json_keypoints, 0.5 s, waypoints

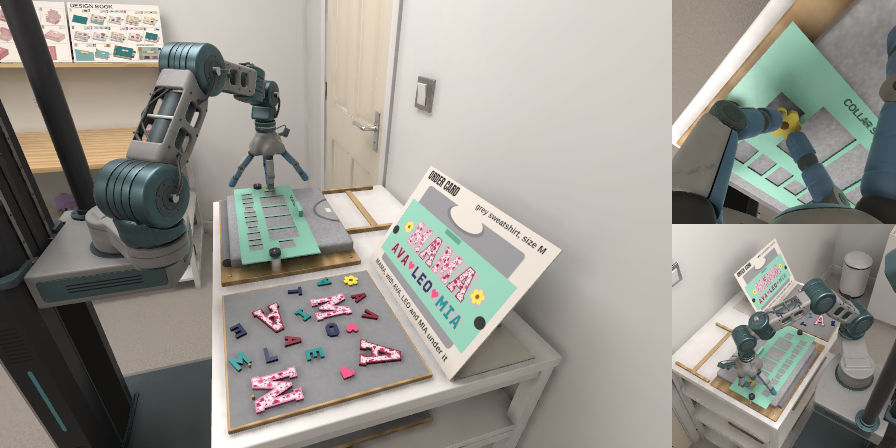R 405 247 87, 0 0 -100, -1 -100 0, 12, tips 0 -15 158, 111 0 148, 0 16 158, -112 0 148. Base. Camera 307 -775 507, 26 83 -49, 96 -28 2
{"arm": {"points": [404.7, 247.9, 207.3, 404.6, 263.5, 87.2, 404.4, 231.1, 87.4], "thumb": [0.0, -15.1, 158.1], "index": [111.5, 0.0, 147.8], "middle": [0.0, 16.3, 157.9], "ring": [-111.6, 0.0, 148.0]}, "base": [0.0, 0.0, 0.000]}

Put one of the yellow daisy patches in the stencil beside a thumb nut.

{"arm": {"points": [404.6, 249.9, 194.6, 404.8, 260.2, 74.6, 404.9, 240.2, 74.5], "thumb": [0.0, -11.2, 156.3], "index": [111.4, 0.0, 147.9], "middle": [0.0, 9.8, 154.8], "ring": [-112.5, 0.0, 147.6]}}
